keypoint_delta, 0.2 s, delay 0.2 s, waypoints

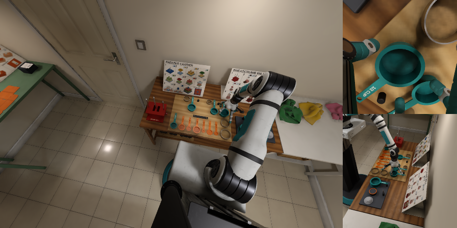R 490 894 508, 0 100 0, -96 0 29, 100, tips 0 -58 147, 113 -36 129, 34 47 146, -34 46 147, -111 -36 131. Base. Camera 963, 0 88 47, 100 0 0

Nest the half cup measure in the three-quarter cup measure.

R500516502504500497496500503t500500500i500500500m500500500r500500500l498499498 B500500500
